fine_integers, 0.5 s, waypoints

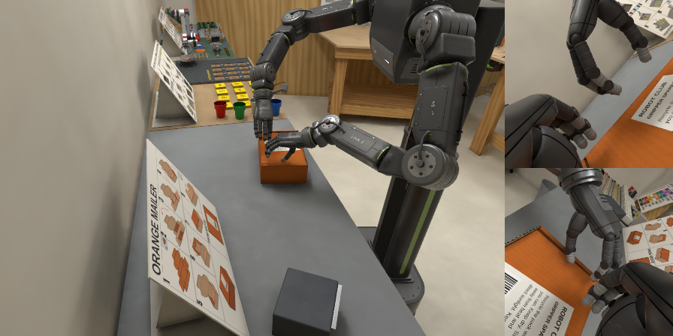R 463 11 919, 0 2 -100, -1 100 2, 44, tips 13 11 104, 18 67 105, 4 68 105, -10 67 102, -23 70 92. L 436 107 894, 41 -10 -91, -88 23 -42, 35, tips 13 -16 104, 18 -64 105, 3 -64 105, -11 -64 102, -23 -66 91. Base. Camera 518 1003 1463, 0 -82 -57, -100 1 -1
46289,1128,91897,-174,31386,321,4358,1265,1128,10449,1764,6721,10538,351,6770,10514,-1034,6743,10246,-2296,6972,9171,43566,10676,89373,-17344,22428,-4918,3544,1273,-1588,10432,1754,-6404,10544,321,-6380,10526,-1067,-6415,10243,-2285,-6608,9132,0,0,0

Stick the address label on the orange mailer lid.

46263,-1872,94897,-170,31391,318,4642,1265,928,10449,1764,6921,10538,351,6969,10514,-1034,6943,10246,-2296,7172,9171,43570,11176,90873,-17374,22389,-5026,5433,1572,230,10424,1754,-6604,10544,321,-6580,10526,-1067,-6614,10242,-2285,-6808,9132,18,-30,-1
